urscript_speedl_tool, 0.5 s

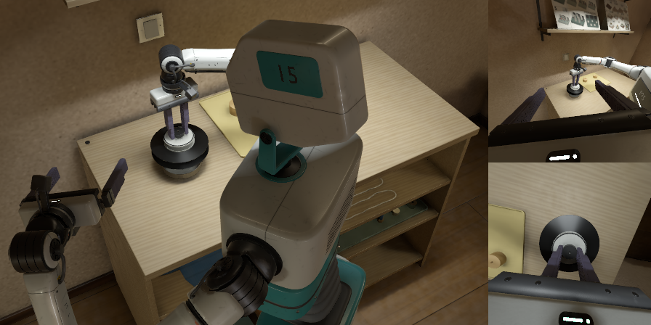R -201 1152 1275, -1 100 0, -85 -1 -53, 34. L -304 798 772, 7 30 95, 98 -18 -1, 128. Base. Camera 2114, 0 71 70, 100 1 0

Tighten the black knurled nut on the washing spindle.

speedl(in_tool([0.000, -0.001, 0.000, 0.00, 0.00, 1.07]), a=5) # right
rq_move(206) # right
speedl(in_tool([0.000, 0.000, 0.000, 0.00, 0.00, 0.00]), a=5) # left
rq_move(0) # left
set_base([0.000, 0.000, 0.000])
